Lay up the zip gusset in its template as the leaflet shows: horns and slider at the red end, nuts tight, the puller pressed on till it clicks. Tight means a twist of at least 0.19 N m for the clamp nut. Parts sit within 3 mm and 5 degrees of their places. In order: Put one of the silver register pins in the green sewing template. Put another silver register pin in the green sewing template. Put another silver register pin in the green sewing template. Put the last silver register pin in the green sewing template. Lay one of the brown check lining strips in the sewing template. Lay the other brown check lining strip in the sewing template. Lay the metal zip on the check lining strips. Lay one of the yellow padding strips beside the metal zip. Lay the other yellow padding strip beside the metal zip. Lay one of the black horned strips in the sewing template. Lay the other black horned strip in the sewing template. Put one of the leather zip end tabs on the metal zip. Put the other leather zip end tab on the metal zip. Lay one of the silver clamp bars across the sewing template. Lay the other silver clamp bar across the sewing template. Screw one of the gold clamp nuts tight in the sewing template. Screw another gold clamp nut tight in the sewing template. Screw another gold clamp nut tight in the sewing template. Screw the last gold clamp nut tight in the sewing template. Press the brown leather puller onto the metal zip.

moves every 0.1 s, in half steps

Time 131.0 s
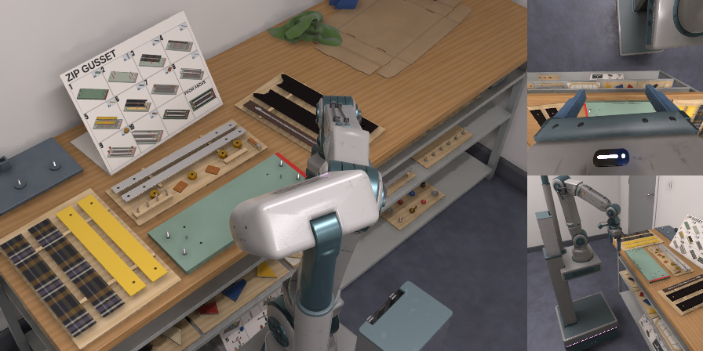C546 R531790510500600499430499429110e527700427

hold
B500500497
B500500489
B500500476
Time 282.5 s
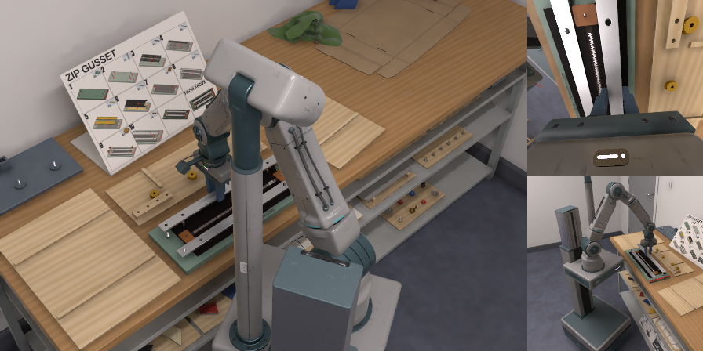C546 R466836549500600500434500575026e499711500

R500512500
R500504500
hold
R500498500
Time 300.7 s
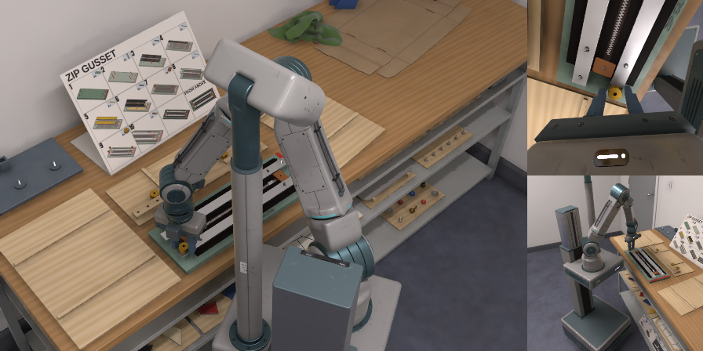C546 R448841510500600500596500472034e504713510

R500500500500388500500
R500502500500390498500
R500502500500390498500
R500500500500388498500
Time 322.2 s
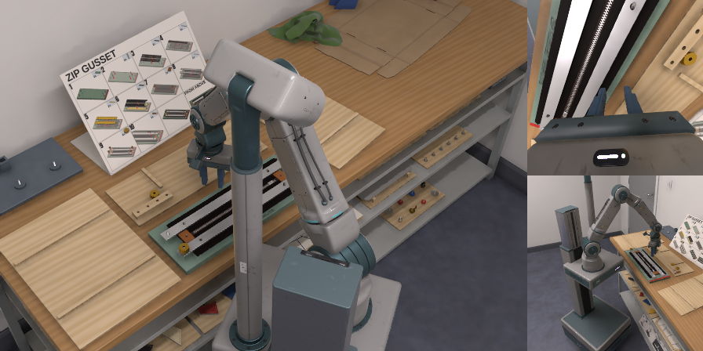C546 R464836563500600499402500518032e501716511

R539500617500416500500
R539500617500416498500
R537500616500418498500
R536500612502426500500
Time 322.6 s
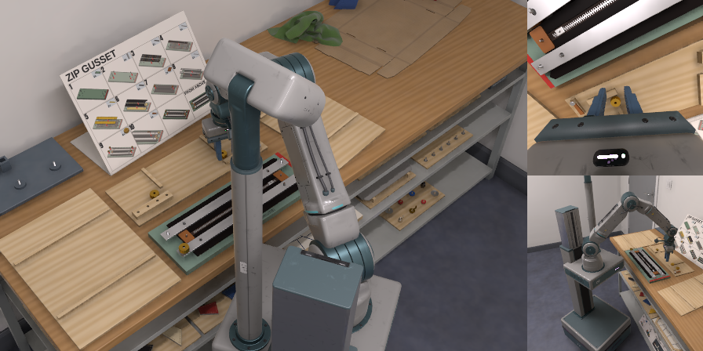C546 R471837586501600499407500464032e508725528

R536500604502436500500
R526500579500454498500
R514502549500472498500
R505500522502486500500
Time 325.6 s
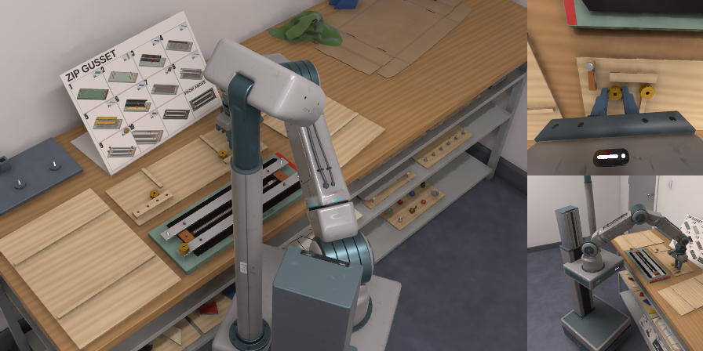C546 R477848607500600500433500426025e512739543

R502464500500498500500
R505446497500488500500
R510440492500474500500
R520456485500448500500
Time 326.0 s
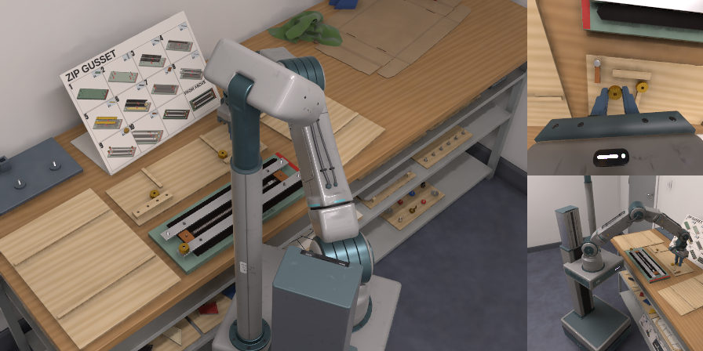C546 R478839607500600500438500422025e515733539

R530480479498424500500
R540496471499410498500
R551500463500404498500
R555498460500400500500
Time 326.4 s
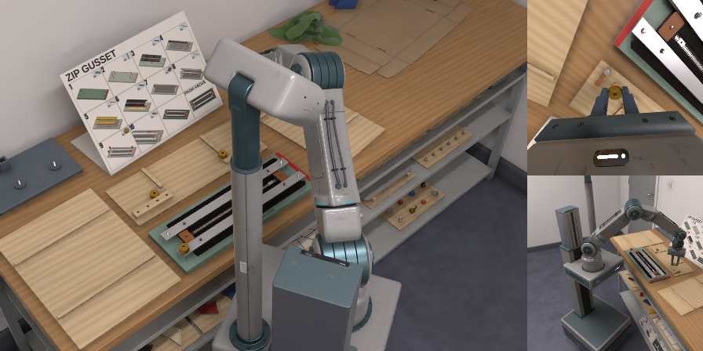C546 R487835601500600500501500400025e525728536

R558500459498400500500
R558502459499400498500
R556500458499400498500
R551500463498402500500
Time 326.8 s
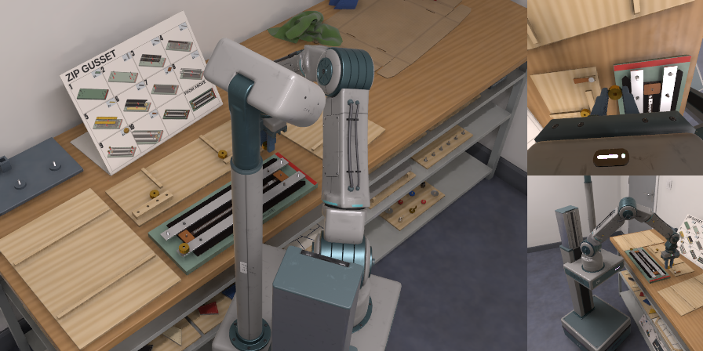C546 R498835593500600500563500422025e539723532

R545500470498404500500
R535502476499418498500
R523508483498438500500
R511516490500464500500
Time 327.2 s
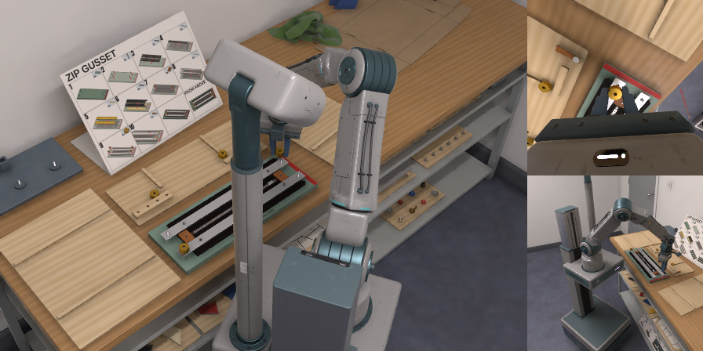C546 R507835587501600500597499477025e548722530

R505520497500486500500
R502512499
hold
R500500498500500500500
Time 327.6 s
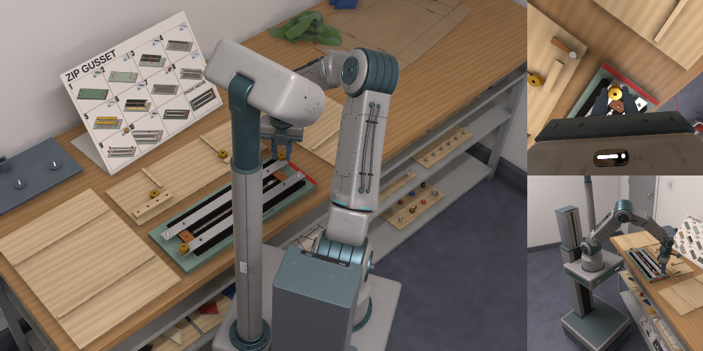C546 R508838586500600500599500488025e549723531

hold
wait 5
R500500500
R498502500
R498506500
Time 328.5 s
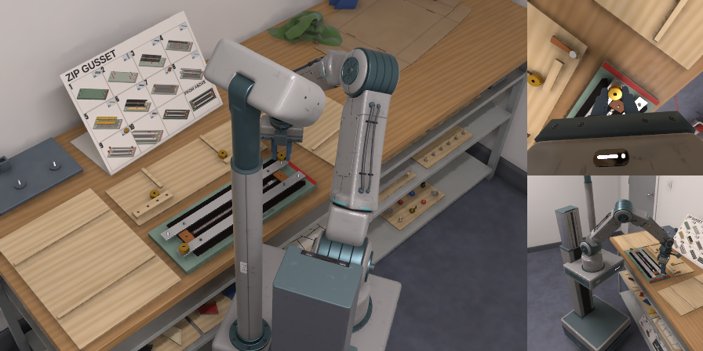C546 R508838586500600500599500488025e549723531

R500508500
R500510500
R500512500
R500508500
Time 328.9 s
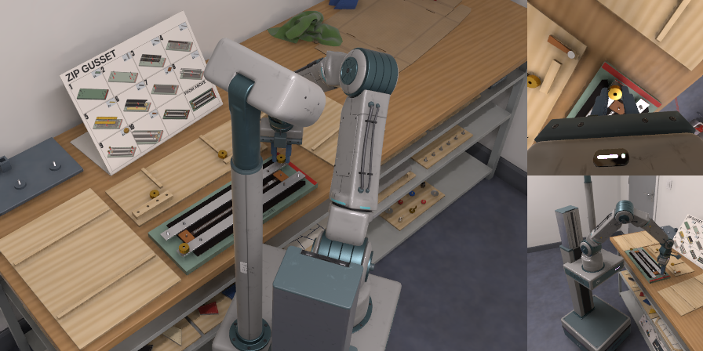C546 R508841586500600500599500488025e549724533

hold
hold
R500502500502548500500
R500502500502598500500
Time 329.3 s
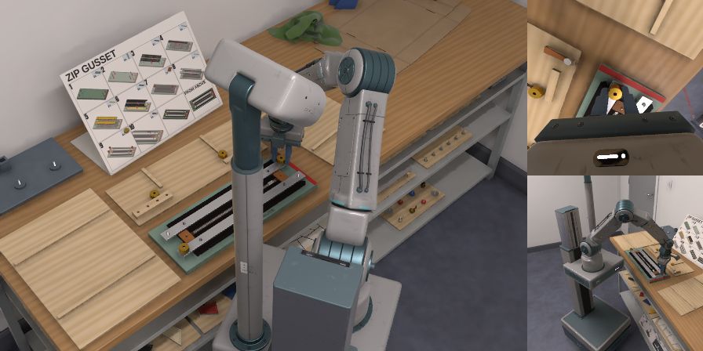C546 R508841586500600500593500464024e547724532

R500502500502616500500
R500502500501618502500
R498502500501618502500
R498502500501616502500
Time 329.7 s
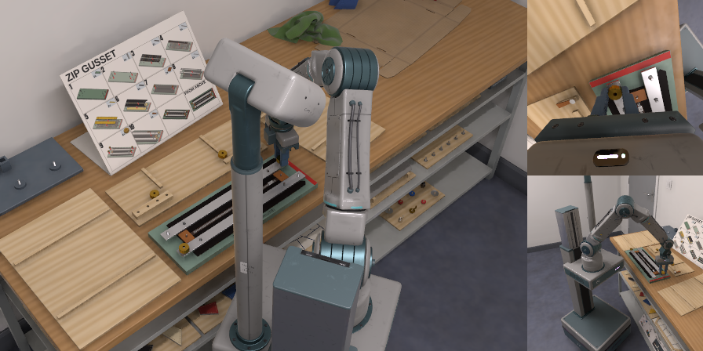C546 R508841586500600500541500409024e539721530

R498502500500616502500e453490490
R498502500500618502500
R498500500500618500500
R498500500502616500500
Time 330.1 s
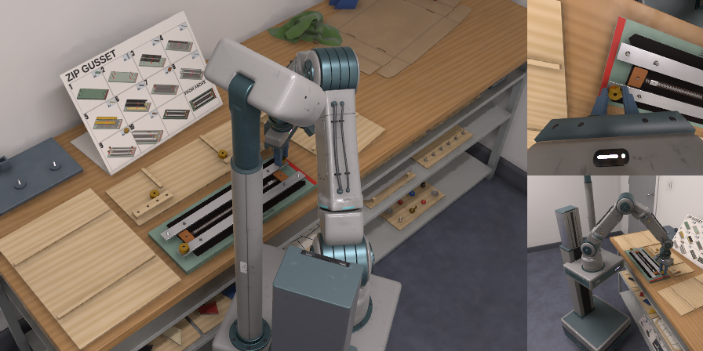C546 R508841586500600500445500416024e529719528

R498500500501616502500
R498500500501616502500
R498500500500616502500
R499500498500618502500
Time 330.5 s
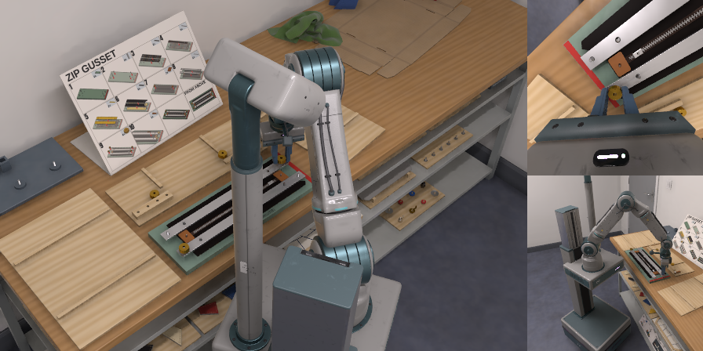C546 R508841586500600500401500489024e522719526

R499500498500618502500
R497500497500616502500
R497500497500616502500
R497500497501616502500
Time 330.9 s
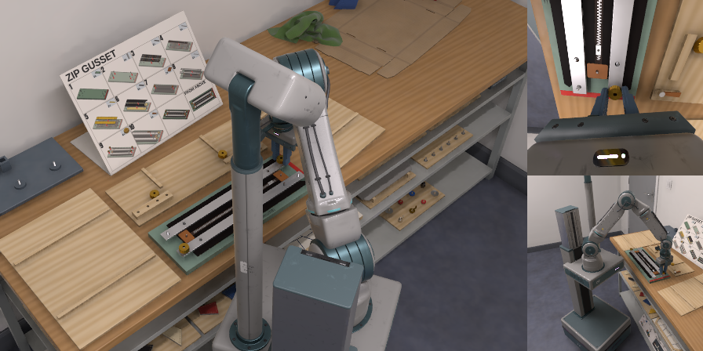C546 R508841586501600500429500571024e514719524

R497500497500616502500
R497500497500618502500
R499500498500618502500
R499500498500616500500
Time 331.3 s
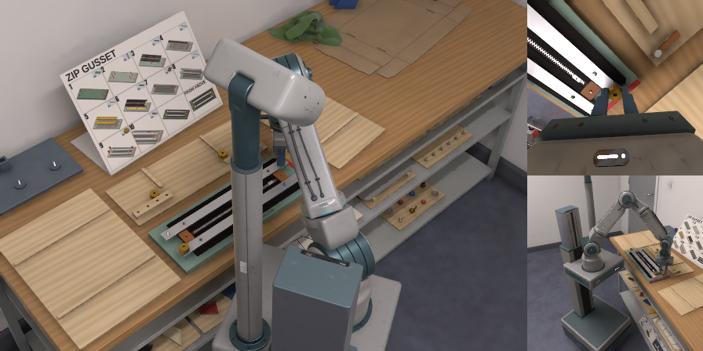C546 R508841586500600500499500600023e505721522

R499502498500616500504e452516492
R499502496500616502500
R499502496500616502500
R497502495500610502500
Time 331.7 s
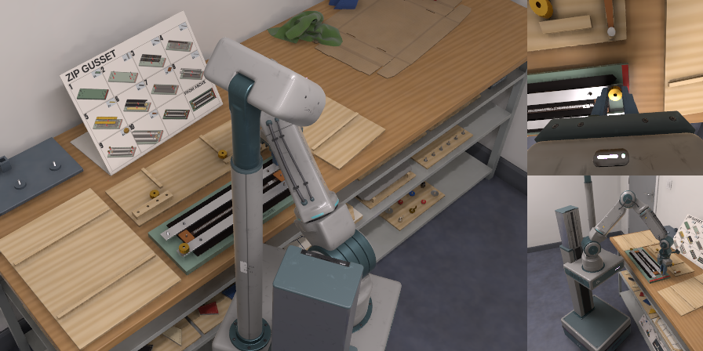C546 R508841587500600501577499564023e496724520

R497502495498568501500
R497502495498524501500
hold
hold
R500500500500500500500
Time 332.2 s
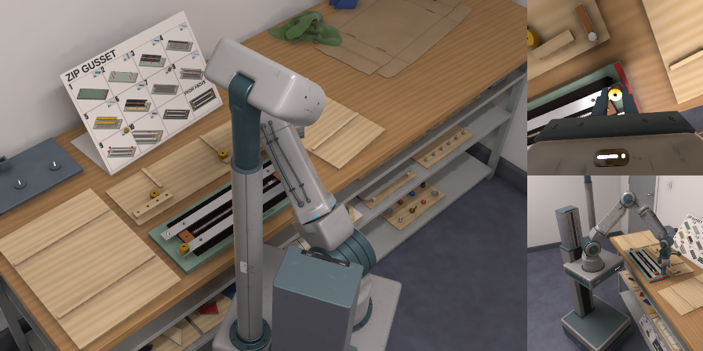C546 R508841587500600501593499537023e493725520

hold
hold
hold
R497500497498450500515
R495500495498402500511
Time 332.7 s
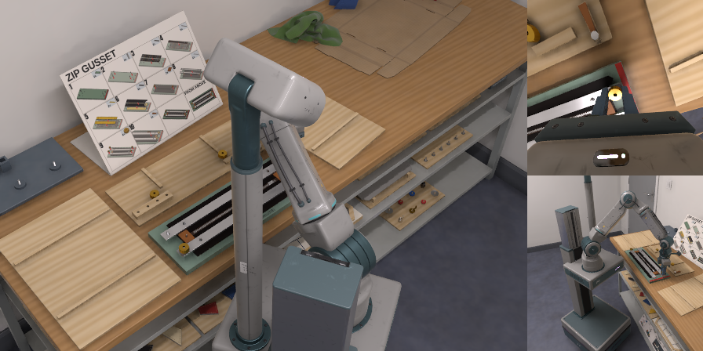C546 R508841586500600500587499550035e494725520

R499500496500386500500
R502500499500388500500
R502500500500388500500
R500500502500388500500
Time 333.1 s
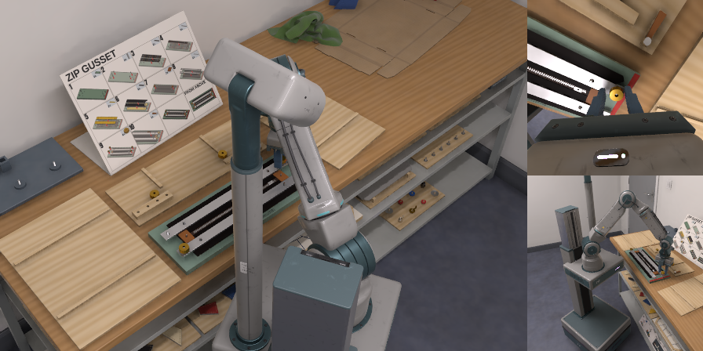C546 R507841586500600500519500598034e503721522

R500498500500388500500
R502498500500388498500
R502500500500388498500
R500500500500388500500
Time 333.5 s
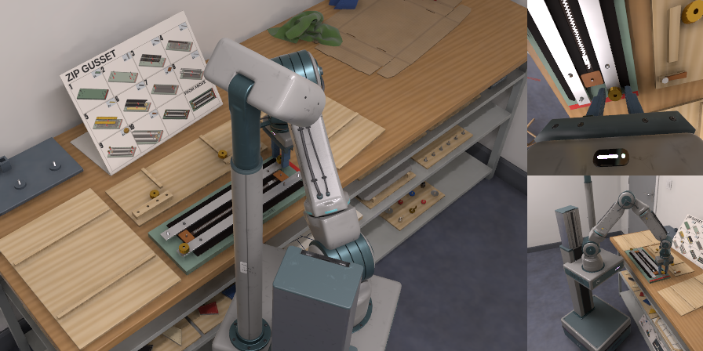C546 R507841586500600500447500585034e512719523

R500500500498388500500
R500500500499388498500
R500500500500388498500
R500500498500390500500
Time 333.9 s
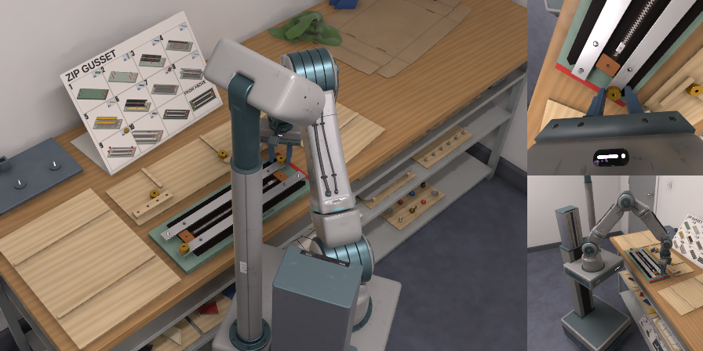C546 R507841586501600500401501516034e520719525

R502500499498390500500
R502500500498388500500
R500500502500388500500
R500500500500388498500
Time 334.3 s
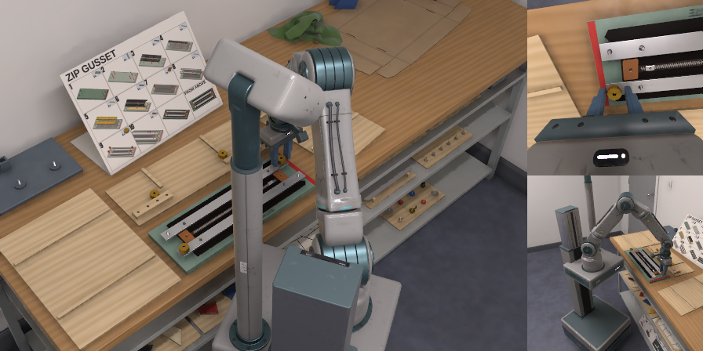C546 R507841586500600500430500428034e528719527

R500500500500388498500
R500500500500388500500
R502500500498388500500
R502500499499388498500
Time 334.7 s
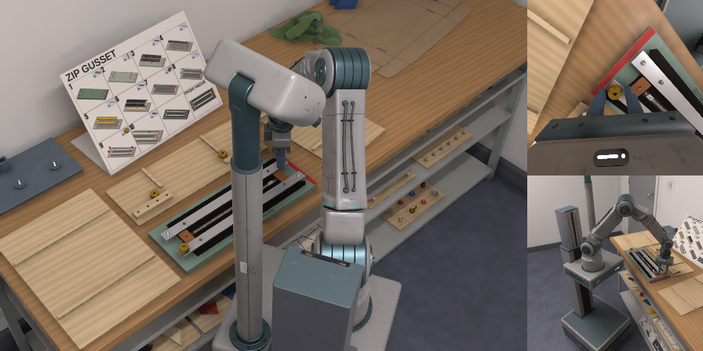C546 R507841586500600500498500400034e536720529

R500500500500390498500
R500500500500390500500
R500500500498388500500e533510508
R500500500499388498500
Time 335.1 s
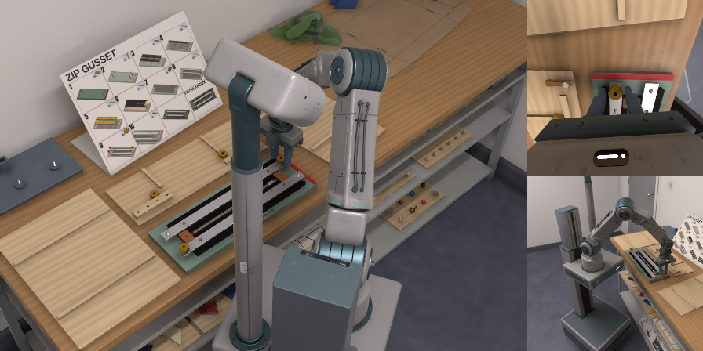C546 R507841586500600500580500440034e544723531

R500500500500388498500
R502500500500396500500
R502502500500436500500
R500500500500478500500
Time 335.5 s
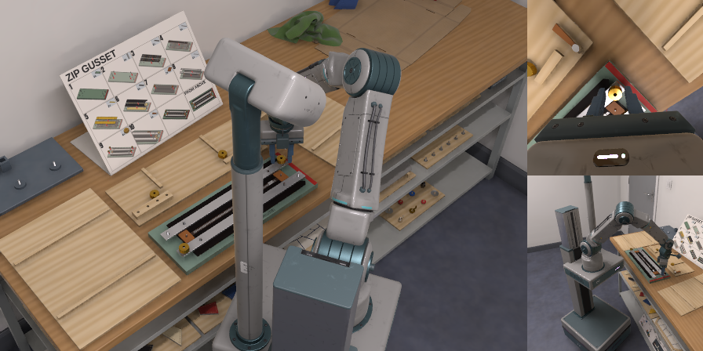C546 R508841586500600500600500504034e551725533

hold
hold
R500500500500548500483
R498500500500594502500
